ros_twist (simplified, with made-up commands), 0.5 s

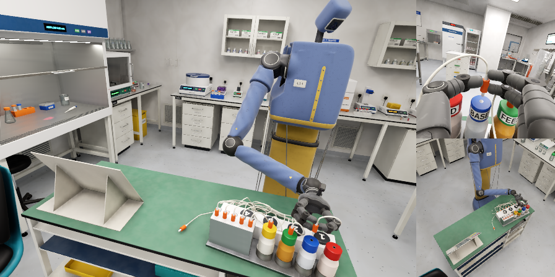R 903 86 201, 100 1 4, 0 -99 12, 6, tips 0 -16 158, 15 12 159, -15 14 159. Base. Camera 1560 -60 718, -86 -32 -38, -38 92 6

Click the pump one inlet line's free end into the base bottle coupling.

twist: {linear: {x: 0.008, y: -0.001, z: -0.001}, angular: {x: 0.00, y: 0.00, z: 0.00}}
gripper: {position: 0.000}
thumb: {thumb_x: 0.000, thumb_y: 0.000, thumb_z: 0.000}
index: {index_x: 0.000, index_y: 0.000, index_z: 0.000}
middle: {middle_x: 0.000, middle_y: 0.000, middle_z: 0.000}
cmd_vel: {linear: {x: 0.000, y: 0.000}, angular: {z: 0.000}}
